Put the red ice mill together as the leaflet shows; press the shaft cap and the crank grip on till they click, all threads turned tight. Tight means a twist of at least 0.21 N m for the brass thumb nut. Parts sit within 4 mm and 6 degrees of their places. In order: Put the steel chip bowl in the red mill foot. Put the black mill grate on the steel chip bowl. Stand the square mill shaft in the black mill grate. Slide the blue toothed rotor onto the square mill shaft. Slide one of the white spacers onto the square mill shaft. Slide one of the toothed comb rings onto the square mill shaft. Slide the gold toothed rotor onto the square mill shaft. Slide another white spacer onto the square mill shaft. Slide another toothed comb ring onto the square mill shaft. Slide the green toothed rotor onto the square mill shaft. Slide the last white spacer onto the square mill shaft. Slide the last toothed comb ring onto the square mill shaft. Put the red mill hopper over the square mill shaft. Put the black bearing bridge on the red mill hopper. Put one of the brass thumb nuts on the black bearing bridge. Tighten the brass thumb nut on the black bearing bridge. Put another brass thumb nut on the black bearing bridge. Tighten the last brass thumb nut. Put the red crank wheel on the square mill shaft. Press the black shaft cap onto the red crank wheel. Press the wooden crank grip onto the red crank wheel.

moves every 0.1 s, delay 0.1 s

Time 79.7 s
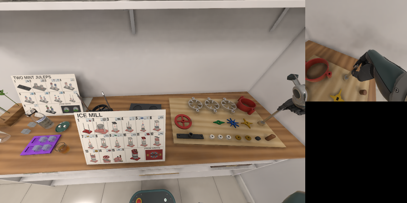C546 R681612346501597526600500497000t515536624i517556626m507544570r490540562l479540556e616551261 E497546

hold
Rm500500497r500501497l500500498
R499500498
Rm500500497r500501498l500501498
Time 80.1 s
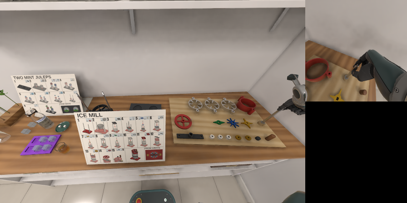C546 R681612346501597526600500497000t515536624i517556626m507544567r490540559l479540554e616551261 E497546

R498499498
R498496498m500501498r500501498
R498491498
R498483499t502509498r499501499l500501499
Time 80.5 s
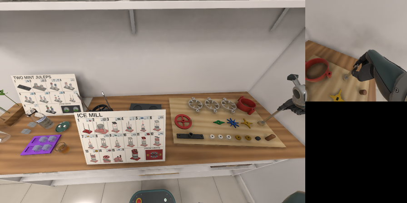C546 R682612346501597526600500497000t515536624i517556626m507544564r490541557l478541552e616551261 E497546

R498476499
R498474498
R498477498r500502499
R498486498
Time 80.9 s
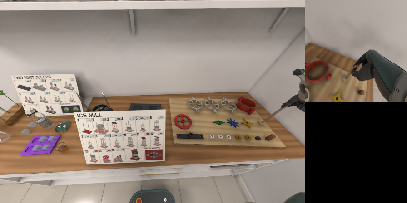C546 R681604346501597526600500497000t515536625i517556626m507545563r490542556l478541551e616549259 E497546

R498494499
hold
hold
hold
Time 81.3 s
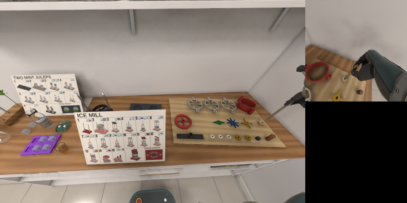C546 R681601346501597526600500497000t515536625i517557626m507545563r490543555l478542551e616549259 E497546

hold
hold
hold
hold
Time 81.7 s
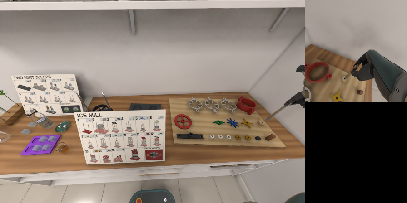C546 R681601346501597526600500497000t515536625i517557626m507545563r490543555l478542551e616549259 E497546

hold
R498487498
R495475498500499500500
R484465499500497500500
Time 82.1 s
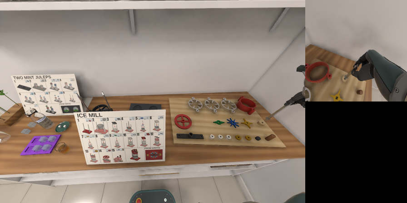C546 R681600346501597526600500497000t515536625i517557626m507545563r490543555l478542551e616549259 E497546

R471463500500495500500
R457470501500493500500
R448480502500491500500
R443486503499490500500
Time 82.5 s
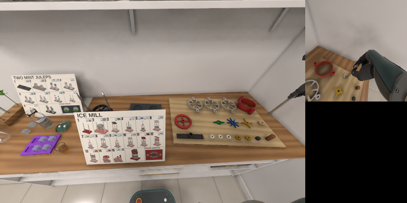C546 R671587346500596526600499503000t515536625i517557626m507545563r490543555l478542551e618549254 E497546

R442487504499489500500
R441488504500489500500
R441488503500489501500
R441489503500489501500
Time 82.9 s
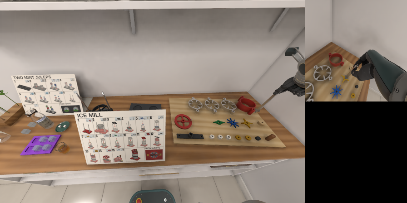C546 R648582348497597526598499518000t515536625i517557626m507545563r490543555l478542551e619551249 E497546

R441489503499489501500
R441490504499490501500
R441490504499490501500t503509497
R441491504500489501500e497490509
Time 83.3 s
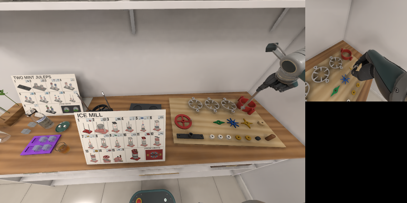C546 R625577350493597524595499532000t515536625i517557626m507545563r490543555l478542551e619550250 E497546

R441492503500489501500e496487512
R441492503500489500500
R441493503500490500500
R440493504500490501500
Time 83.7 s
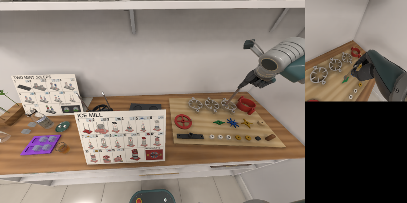C546 R601574351489597523589499546000t517536624i517557626m507545563r490543555l478542551e618545255 E497546

R440493504500489501500
R441494503500489500500e490483522
R441494502500490500500e488480523
R441495500500490501500e486481524
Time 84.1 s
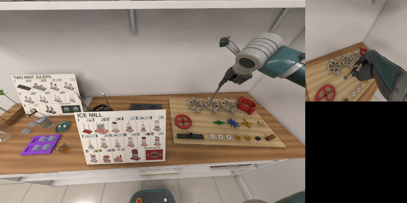C546 R577572353486597521581499558000t517536624i517557626m507545563r490543555l478542551e614539264 E497546

R440495500499490501500e484483526
R441495499500490500500e482483526
R441495498500489500500e480483526
R441495497500489501500t500509497e478484526
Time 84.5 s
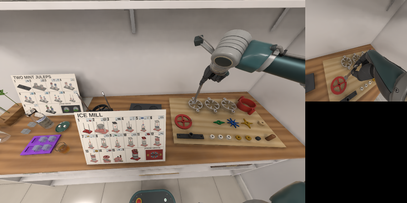C546 R553570353483597518573500569000t517536624i517557626m507545563r490543555l478542551e607531275 E497546

R441496496500490501500e475484527
R440497494500490500500e473485527
R440497493500490500500e470486527
R441497493500490500500e469487525
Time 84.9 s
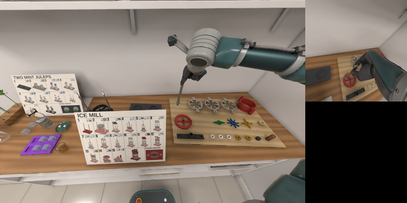C546 R529569352480597516562500579000t516536624i517557626m507545563r490543555l478542551e596524286 E497546

R441496493500490501500e467488524
R441497492500490501500e465489523
R441498491500490501500e463490522
R441499491500490500500e461492521
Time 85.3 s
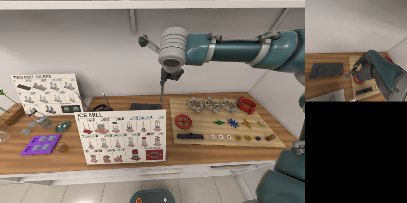C546 R505568349478597513550500586000t516536624i517557626m507545563r490543555l478542551e582518297 E497546

R442499491500490500500e460494519
R442500491500490501500e459495517
R442501491500490501500e458497516
R441501491500489501500e456499514
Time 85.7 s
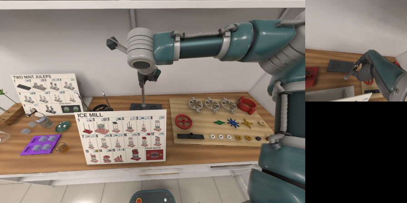C546 R482568346477597509538500593000t516536624i517557626m507545563r490543555l478542551e565515305 E497546

R441501491500489500500e455501512
R441502491500490500500e454502510
R442503491500490501500e454504508
R442504491500490501500e455506506
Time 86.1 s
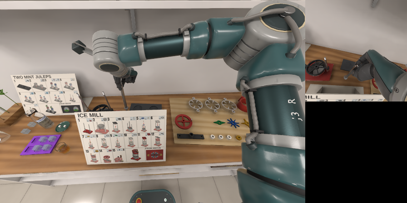C546 R458569342476597505523501597000t516536624i517557626m507545563r490543555l478542551e546514309 E497546

R442503491500490501500e454507503
R442503492501490501500e453511502
R443505494501490501500e455521504
R449508500500491501500e459533507
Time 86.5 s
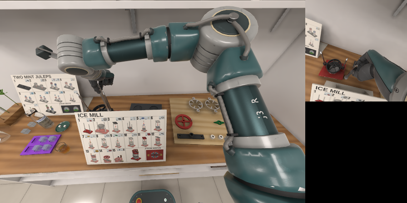C546 R434570339475597502509501600000t516536624i517557626m507545563r490543555l478542551e527517311 E497546

R457512508500493501500e464536506
R469515516500495501500
R479516521501497500500
R489515523
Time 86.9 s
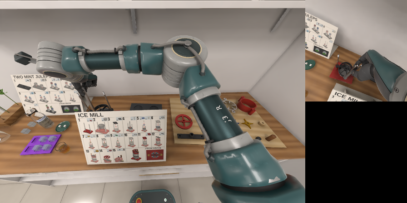C546 R416575342475597498498501600000t516536624i517557626m507545563r490543555l478542551e512529312 E497546

R495514522501499501500
R499512520
R500509517
R500505510e497511502
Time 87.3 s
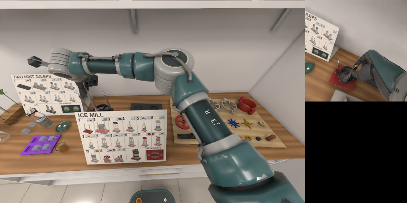C546 R412581351474597498496501600000t516536624i517557626m507545563r490543555l478542551e508535312 E497546

hold
hold
hold
hold
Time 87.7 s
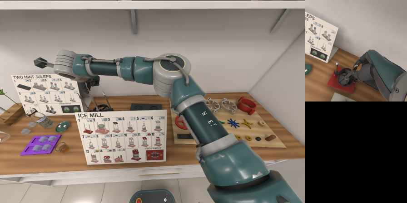C546 R412583354474597499496500600000t516536624i517557626m507545563r490543555l478542551e507538313 E497546

hold
hold
hold
hold
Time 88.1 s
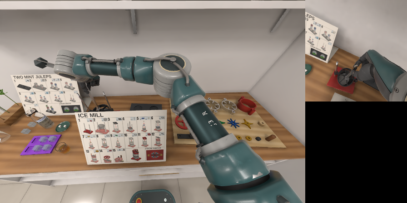C546 R412583354474597499497500600000t516536624i517557626m507545563r490543555l478542551e507538313 E497546

R503499499
hold
hold
hold
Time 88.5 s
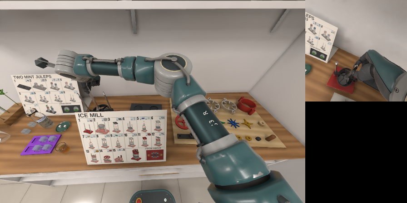C546 R413583354474597499497500600000t516536624i517557626m507545563r490543555l478542551e508538313 E497546

hold
hold
hold
hold
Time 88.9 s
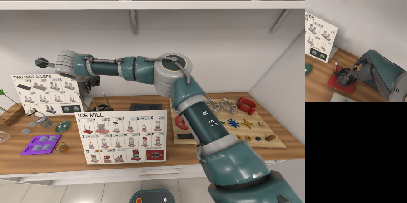C546 R413583354474597499497500600000t516536624i517557626m507545563r490543555l478542551e508538313 E497546

hold
hold
R500500501501499499500
R499501502502498499500
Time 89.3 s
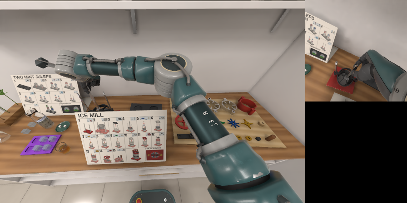C546 R413583354474597499497500600000t516536624i517557626m507545563r490543555l478542551e508538313 E497546

R498501503503497498500
R498500502503496498500
R499499501
R501499500
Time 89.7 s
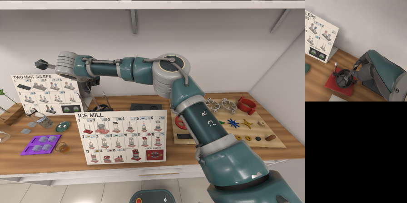C546 R412584355477597501492497600000t516536624i517557626m507545563r490543555l478542551e507538313 E497546

hold
hold
hold
R500501499500500501500
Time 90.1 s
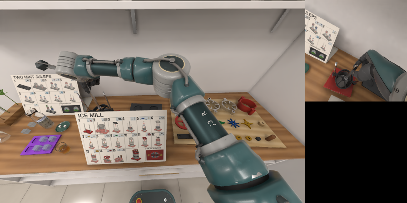C546 R412584356477597501492497600000t516536624i517557626m507545563r490543555l478542551e507538313 E497546

R500502500501501502500
R501503500
R501503499e501510502
R501504498e501512502
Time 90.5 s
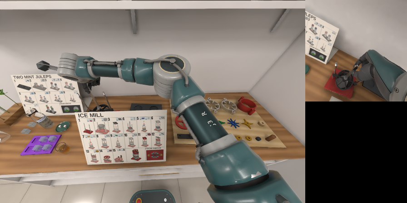C546 R412585356475597502493496600000t516536624i517557626m507545563r490543555l478542551e508539313 E497546

R500506499e499513502
R501508499t502508498e501508501
R500509499
R500507499
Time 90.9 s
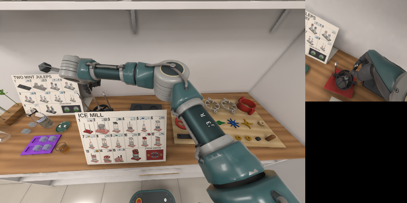C546 R412586356475597502493496600000t516536624i517557626m507545563r490543555l478542551e508543314 E497546

hold
hold
hold
hold
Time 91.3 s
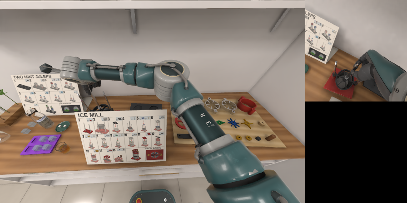C546 R412587356475597502493496600000t517536625i517556626m507545563r490543555l478542551e508543314 E497546

R500498498
R500494498
R500490498
R500487498
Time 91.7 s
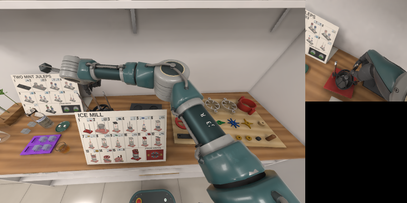C546 R412586356475597502493496600000t517536625i517556626m507545563r490543555l478542551e508542314 E497546

Rt500509497
R500496499
hold
hold
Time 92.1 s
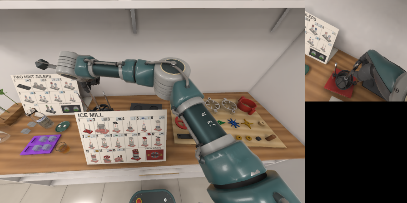C546 R412583356475597502493496600000t517536625i517556626m507545563r490543555l478542551e508541314 E497546

hold
hold
hold
hold
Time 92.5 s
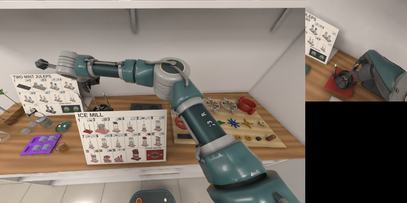C546 R412583356475597502492496600000t517536624i517556626m507545563r490543555l478542551e508541314 E497546

hold
R501502499500500501500
R501505498
R502507498
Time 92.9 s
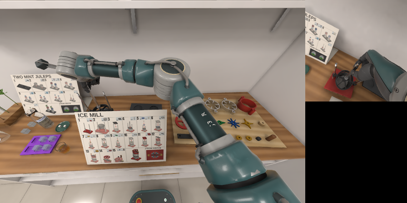C546 R412583356475597502493496600000t517536624i517556626m507545563r490543555l478542551e508541314 E497546

R501506498501500501500
R501505499
R501504499
R501504499
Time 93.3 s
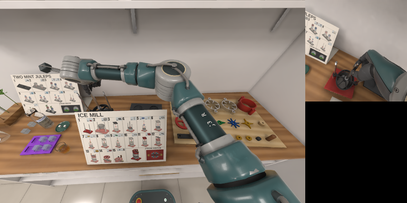C546 R412586356474596503493495600000t517536624i517556626m507545563r490543555l478542551e509543314 E497546

R500505499
R500506499
R500506498
hold
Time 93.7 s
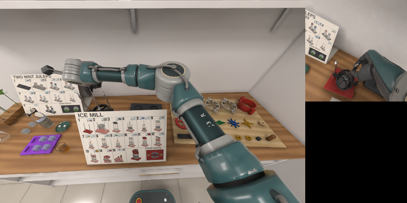C546 R412589356474596503493495600000t517536624i517556626m507545563r490543555l478542551e509544315 E497546

R501500499
hold
hold
Rt499509497
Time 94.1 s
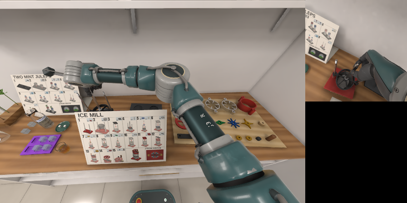C546 R412590356474596503493495600000t517536624i517556626m507545563r490543555l478542551e509545315 E497546

hold
hold
R500502499
R500505498500499500500
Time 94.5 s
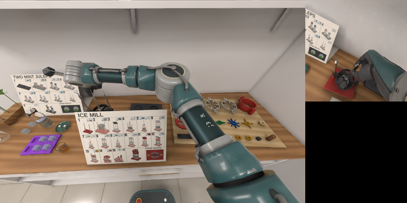C546 R412590356474596503493495600000t515536624i517556626m507545563r490543555l478542551e509545315 E497546

R500505498
hold
hold
hold
